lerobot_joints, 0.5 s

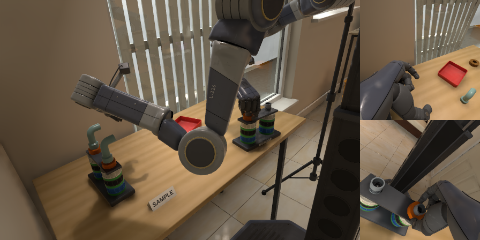R joints 21 68 -111 98 103 -74 -95, 232 -29 132, 0 0 -100, -98 19 0, 19, tips 15 22 124, 16 70 125, 6 43 72, -10 40 63, -21 39 57. L joints 85 31 -55 90 74 -90 -16, 423 321 202, -10 -59 -80, -99 17 0, 43, tips 15 -7 120, 15 -86 120, 6 -43 74, -10 -40 66, -21 -39 60. Torso joints 656. Base. Camera -208 634 534, 70 -54 -46, -65 -76 -9
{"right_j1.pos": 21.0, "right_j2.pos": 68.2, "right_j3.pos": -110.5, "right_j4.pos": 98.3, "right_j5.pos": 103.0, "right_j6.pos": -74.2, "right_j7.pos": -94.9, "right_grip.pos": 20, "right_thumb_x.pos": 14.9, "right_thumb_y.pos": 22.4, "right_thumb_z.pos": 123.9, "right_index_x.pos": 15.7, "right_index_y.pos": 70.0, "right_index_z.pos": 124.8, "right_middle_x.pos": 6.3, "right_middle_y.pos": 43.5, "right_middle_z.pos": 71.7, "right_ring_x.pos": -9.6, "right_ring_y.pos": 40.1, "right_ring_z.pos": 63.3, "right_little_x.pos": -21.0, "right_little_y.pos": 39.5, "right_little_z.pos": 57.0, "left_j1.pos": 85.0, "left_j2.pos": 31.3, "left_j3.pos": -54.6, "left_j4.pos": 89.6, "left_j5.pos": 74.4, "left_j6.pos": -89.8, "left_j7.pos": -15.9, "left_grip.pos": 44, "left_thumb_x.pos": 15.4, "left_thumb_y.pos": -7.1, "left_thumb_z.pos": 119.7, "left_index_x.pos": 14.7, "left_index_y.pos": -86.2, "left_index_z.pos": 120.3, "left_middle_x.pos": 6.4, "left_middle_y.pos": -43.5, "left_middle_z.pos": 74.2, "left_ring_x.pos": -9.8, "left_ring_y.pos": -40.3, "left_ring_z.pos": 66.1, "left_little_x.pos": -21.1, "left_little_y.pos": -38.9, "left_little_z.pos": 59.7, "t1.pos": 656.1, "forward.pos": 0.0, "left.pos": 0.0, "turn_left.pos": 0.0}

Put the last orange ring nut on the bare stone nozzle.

{"right_j1.pos": 20.9, "right_j2.pos": 67.3, "right_j3.pos": -111.2, "right_j4.pos": 97.4, "right_j5.pos": 102.3, "right_j6.pos": -73.8, "right_j7.pos": -95.5, "right_grip.pos": 4, "right_thumb_x.pos": 18.0, "right_thumb_y.pos": 54.4, "right_thumb_z.pos": 112.9, "right_index_x.pos": 19.7, "right_index_y.pos": 40.0, "right_index_z.pos": 113.8, "right_middle_x.pos": 6.3, "right_middle_y.pos": 43.5, "right_middle_z.pos": 66.9, "right_ring_x.pos": -9.6, "right_ring_y.pos": 40.2, "right_ring_z.pos": 58.7, "right_little_x.pos": -20.9, "right_little_y.pos": 40.5, "right_little_z.pos": 54.0, "left_j1.pos": 85.0, "left_j2.pos": 31.3, "left_j3.pos": -54.6, "left_j4.pos": 89.5, "left_j5.pos": 74.4, "left_j6.pos": -89.8, "left_j7.pos": -15.9, "left_grip.pos": 45, "left_thumb_x.pos": 15.3, "left_thumb_y.pos": -7.8, "left_thumb_z.pos": 119.2, "left_index_x.pos": 14.8, "left_index_y.pos": -86.2, "left_index_z.pos": 120.3, "left_middle_x.pos": 6.4, "left_middle_y.pos": -43.4, "left_middle_z.pos": 74.1, "left_ring_x.pos": -9.8, "left_ring_y.pos": -40.4, "left_ring_z.pos": 65.7, "left_little_x.pos": -20.9, "left_little_y.pos": -39.3, "left_little_z.pos": 59.5, "t1.pos": 655.8, "forward.pos": 0.0, "left.pos": -0.1, "turn_left.pos": 0.0}
